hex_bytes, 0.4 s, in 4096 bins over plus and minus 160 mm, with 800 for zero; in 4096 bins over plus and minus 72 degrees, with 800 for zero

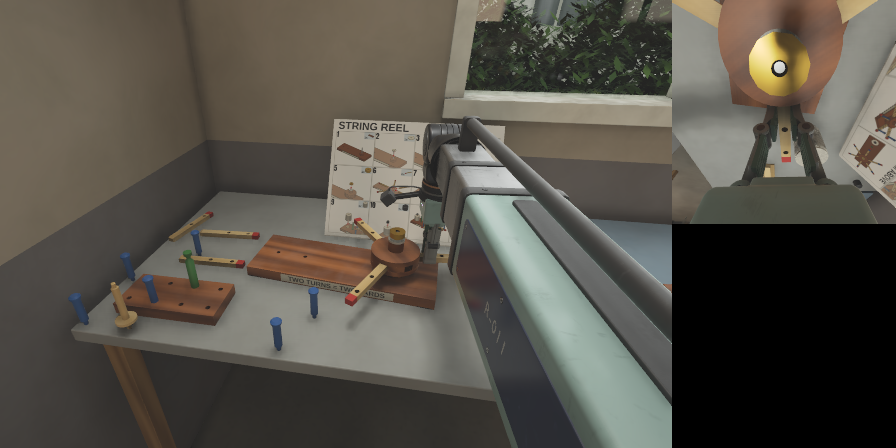R 190 419 623, 0 100 0, 9 0 100, 15. Base. Camera 494, 0 49 87, 100 0 0

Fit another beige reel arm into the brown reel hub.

80A76A7FF7FF7FE913EA7800800800
